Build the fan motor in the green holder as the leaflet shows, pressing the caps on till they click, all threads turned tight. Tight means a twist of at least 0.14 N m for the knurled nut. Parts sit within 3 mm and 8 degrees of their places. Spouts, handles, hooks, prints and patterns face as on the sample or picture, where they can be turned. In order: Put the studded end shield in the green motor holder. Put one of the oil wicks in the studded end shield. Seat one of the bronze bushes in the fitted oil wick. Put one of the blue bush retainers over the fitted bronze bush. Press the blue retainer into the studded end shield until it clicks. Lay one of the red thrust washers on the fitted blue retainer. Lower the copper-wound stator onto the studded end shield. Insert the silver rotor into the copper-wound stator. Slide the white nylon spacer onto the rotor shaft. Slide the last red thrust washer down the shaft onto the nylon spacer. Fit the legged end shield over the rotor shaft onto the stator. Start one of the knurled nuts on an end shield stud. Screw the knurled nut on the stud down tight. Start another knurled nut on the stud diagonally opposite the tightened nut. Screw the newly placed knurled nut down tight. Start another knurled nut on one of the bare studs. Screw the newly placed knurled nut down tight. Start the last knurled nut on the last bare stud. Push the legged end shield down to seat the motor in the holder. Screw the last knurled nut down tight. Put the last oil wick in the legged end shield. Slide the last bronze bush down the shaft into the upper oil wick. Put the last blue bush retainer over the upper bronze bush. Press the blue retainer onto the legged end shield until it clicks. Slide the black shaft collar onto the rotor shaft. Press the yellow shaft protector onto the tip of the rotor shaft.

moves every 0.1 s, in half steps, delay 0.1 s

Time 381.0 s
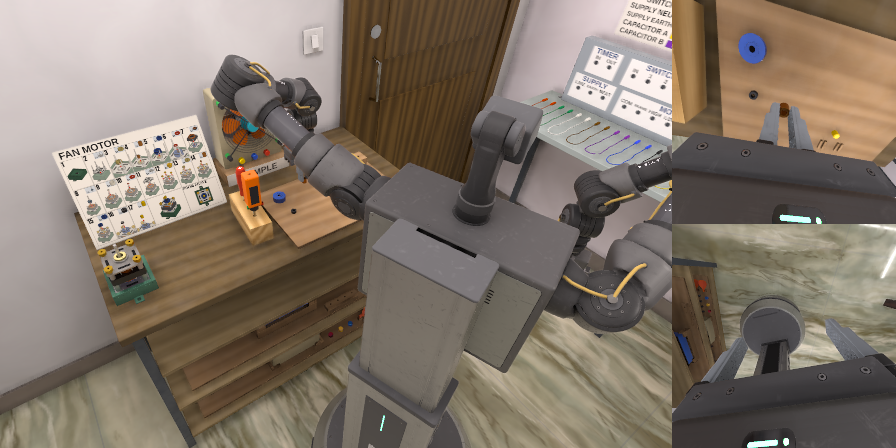C542 R645718435500600500581500441110e683602420 L476711535501600500583500556014e445612492

L385478505
L385478502
L386478499
L386476495
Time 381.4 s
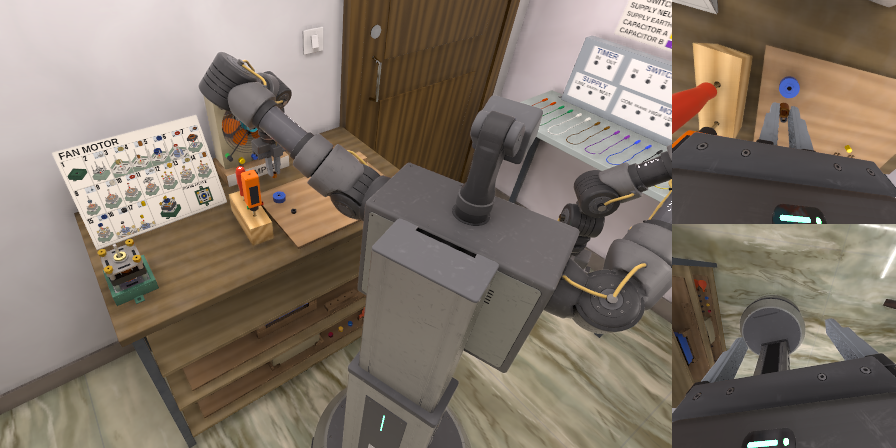C542 R645718435500600500581500442110e683602420 L452707535501600500583500556014e442607482

L389476487
L393476472
L400476457
L407476441
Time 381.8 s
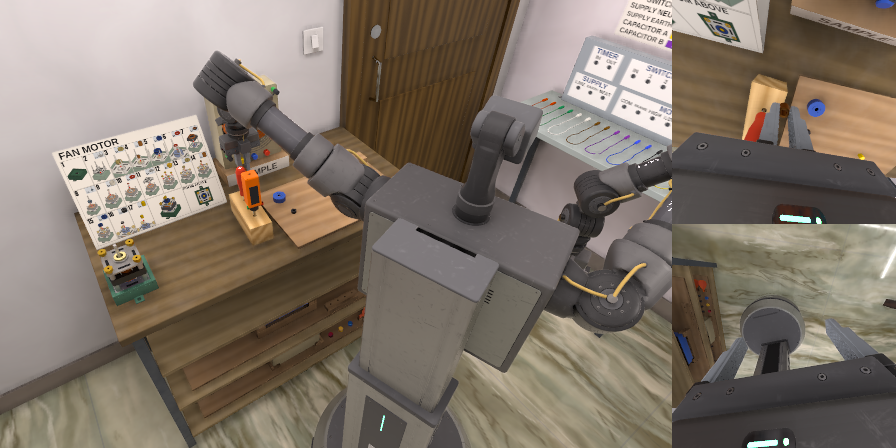C542 R645718435500600500581500442110e683602420 L429702531501600500583500556014e441604476

L416478427
L424480417
L429480412
L433482408
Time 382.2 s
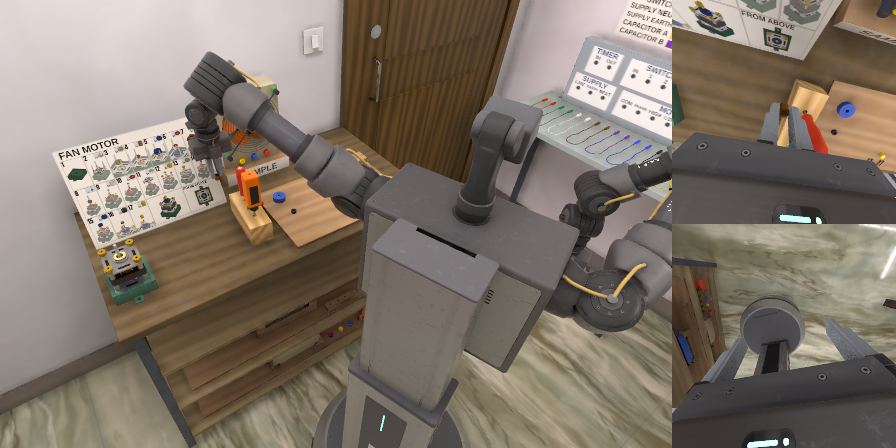C542 R645718435500600500581500442110e683602420 L410697514501600500583499556014e439600463

L437484406
L438484403
L438484403
L439486405
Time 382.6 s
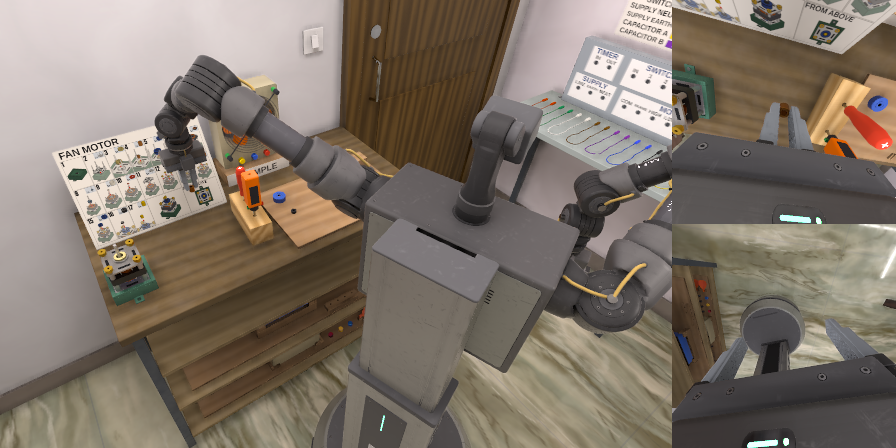C542 R645718435500600500581500442110e683602420 L398694496501600500583499556014e439598454

L439486405
L438488403
L438488403
L438490403
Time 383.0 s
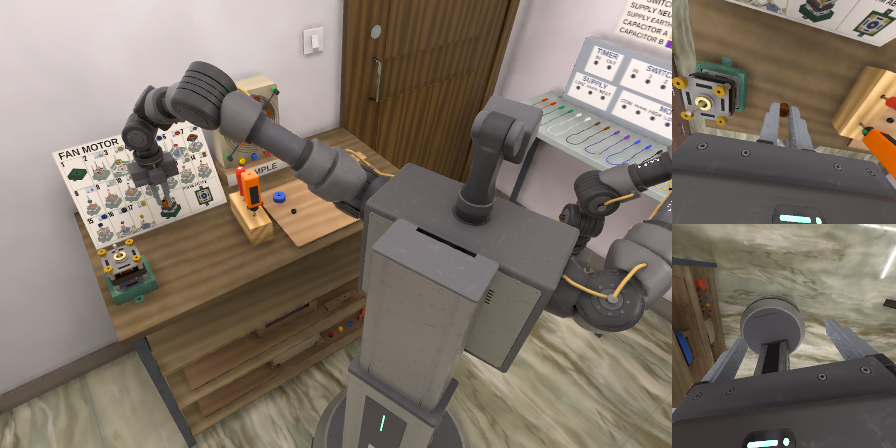C542 R645718435500600500581500442110e683602420 L385692476501600500583499556014e439597445

L436490404
L439492410499500503500
L441494415
L448496425
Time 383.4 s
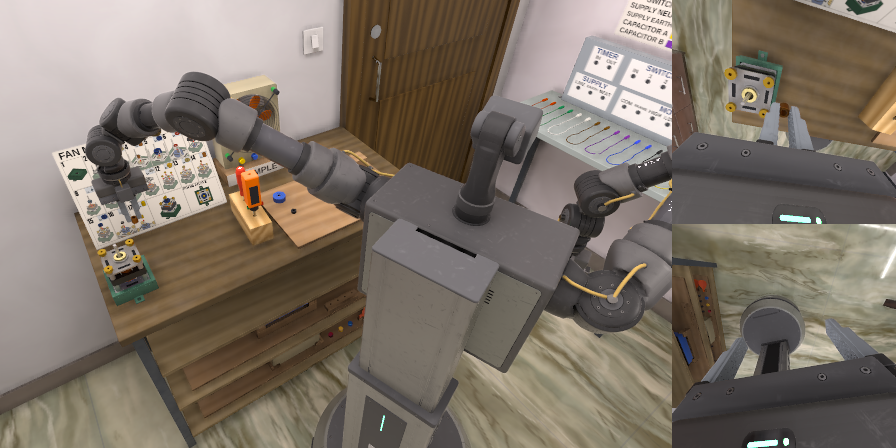C542 R645718435500600500581500442110e683602420 L370690455500600500583500556014e436602440

L458498440
L470504461
L482506476
L492508488
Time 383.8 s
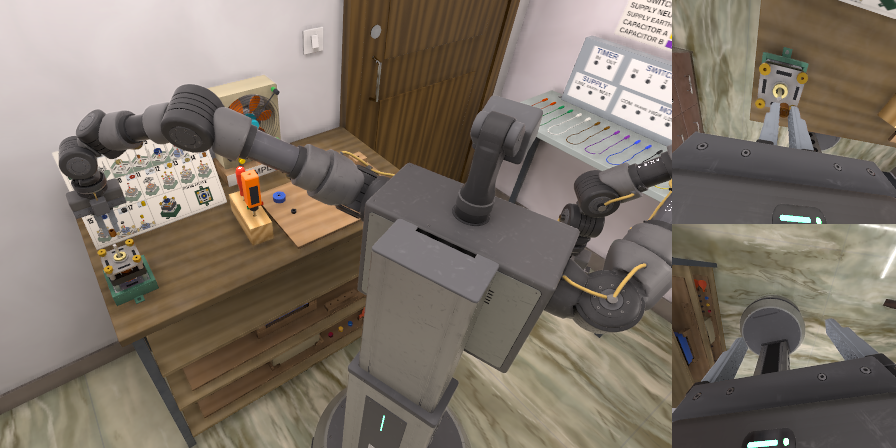C542 R645718435500600500581500442110e683602420 L364690446500600500583500556014e433606440

L498506496
L499504498
hold
hold
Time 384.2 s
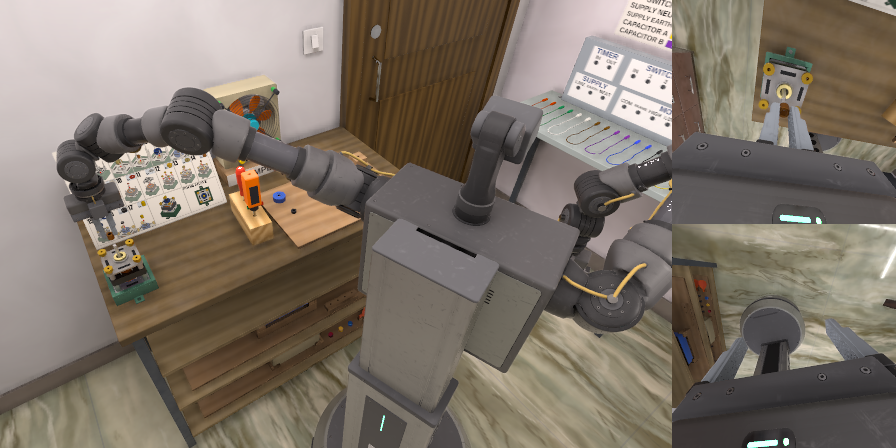C542 R645718435500600500581500442110e683602420 L363691445500600500583500556014e432608439

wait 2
L501508502
L500518500
L500526500
L498528501
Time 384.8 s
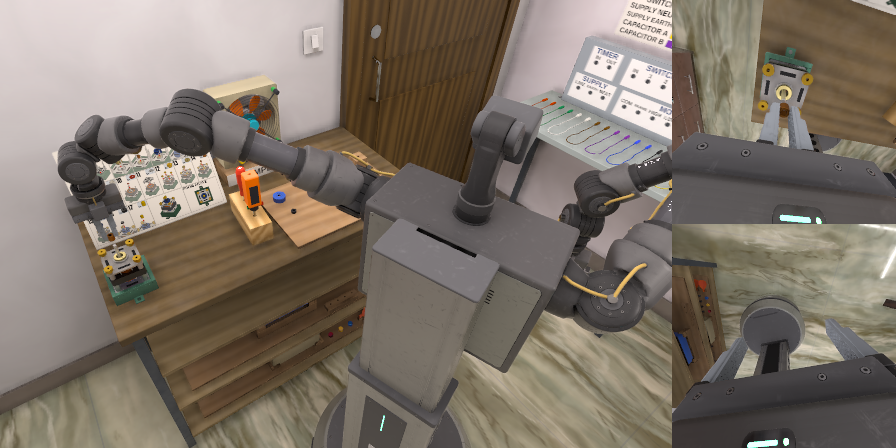C542 R645718435500600500581500442110e683602420 L363693445500600500583500556014e432609439

L500524500
L500522500
L502528499
L502536499
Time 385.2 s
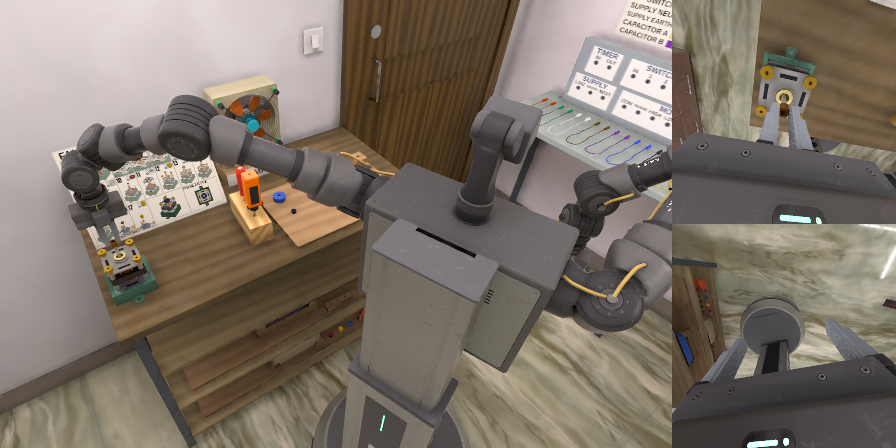C542 R645718435500600500581500442110e683602420 L363699445500600500583500556014e430612438

L502534499
L500524500
L500514500
L500508500
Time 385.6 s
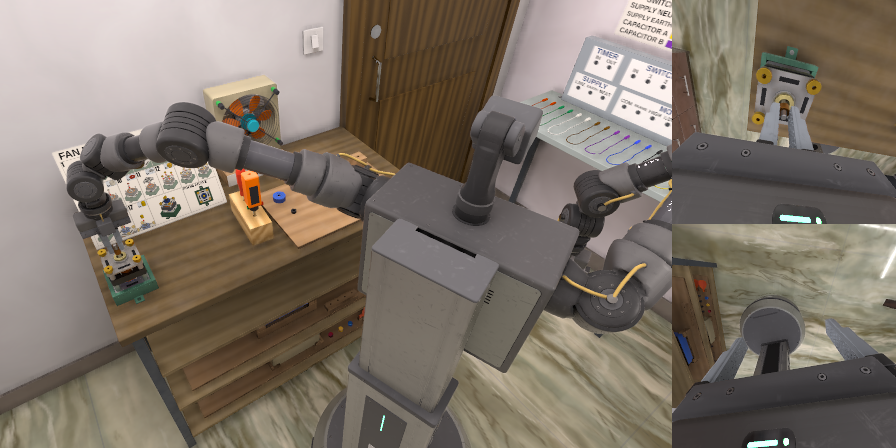C542 R645718435500600500581500442110e683602420 L363705445500600500583500556014e429615437

hold
L500500500
hold
hold
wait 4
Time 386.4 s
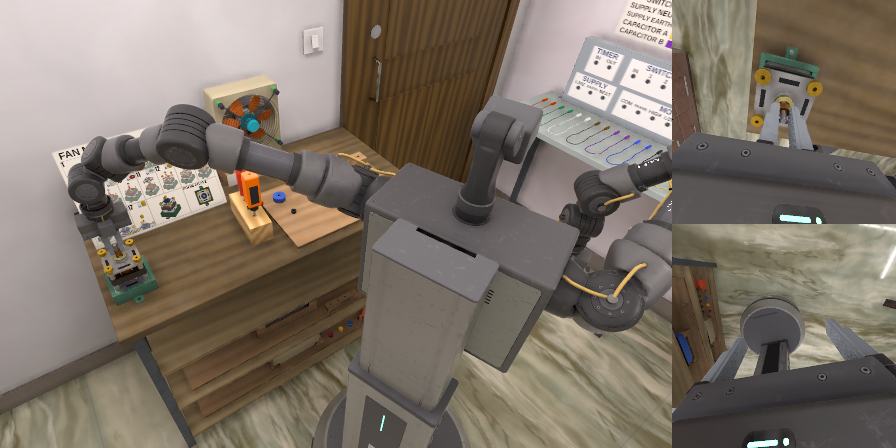C542 R645718435500600500581500442110e683602420 L363706445500600500583500556014e429615437

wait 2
L502502499
L502504499
L500506500
L500504500
L500504500
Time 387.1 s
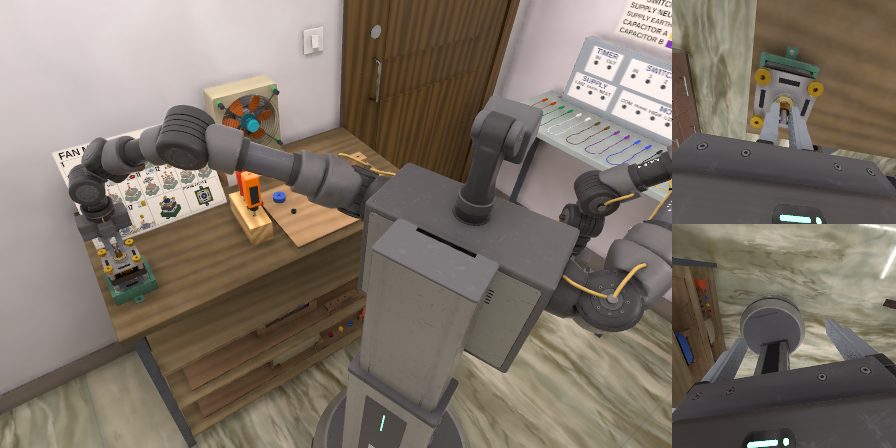C542 R645718435500600500581500442110e683602420 L363707445500600500583500556014e429616437

L500504500
L500504500
L500506500
L500510500
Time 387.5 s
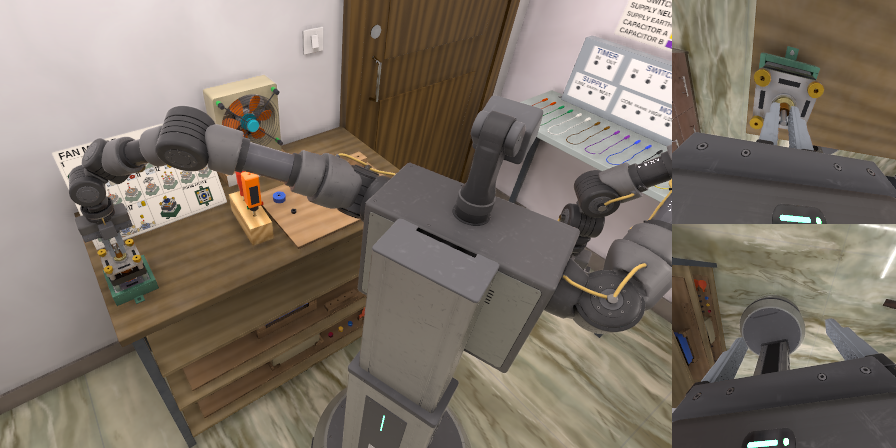C542 R645718435500600500581500442110e683602420 L363708445500600500583500556014e429616437

L500514500
L500514500
L500514500
hold
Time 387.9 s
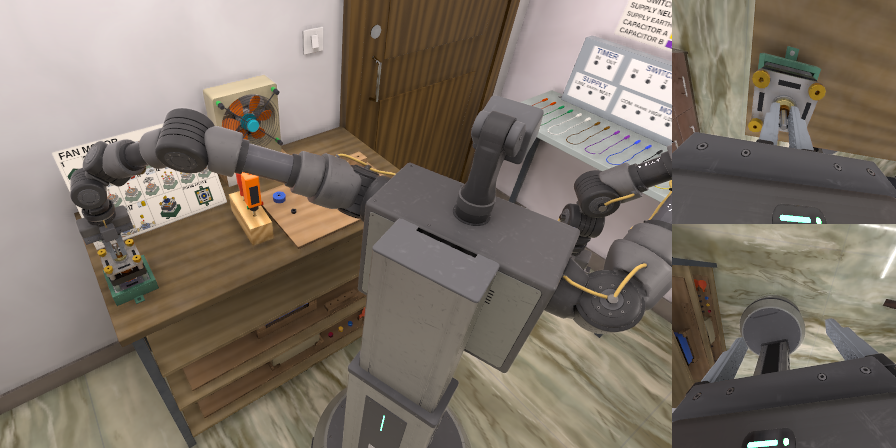C542 R645718435500600500581500442110e683602420 L363710445500600500583500556014e428618437

L500500500
hold
hold
hold
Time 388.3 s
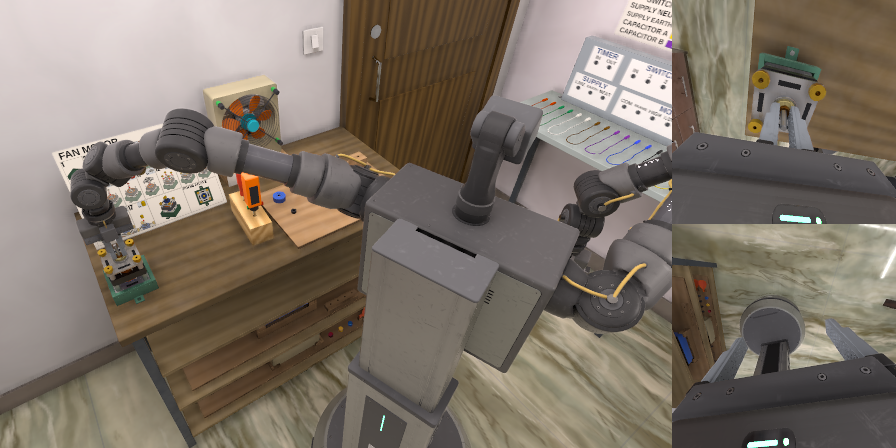C542 R645718435500600500581500442110e683602420 L363710445500600500583500556014e428618437

hold
hold
L500500500500500500514
hold
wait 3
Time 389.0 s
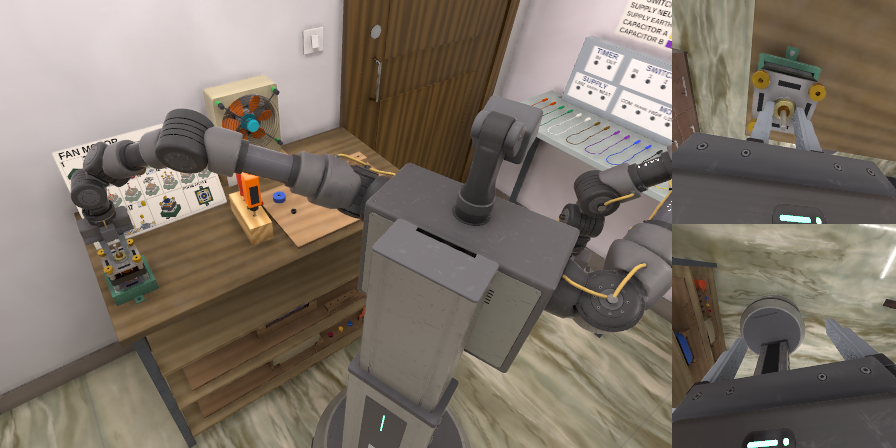C542 R645718435500600500581500442110e683602420 L363710445500600500583500556028e428618437

L502492499
L502480499
L500460500
L500442500
L505438506
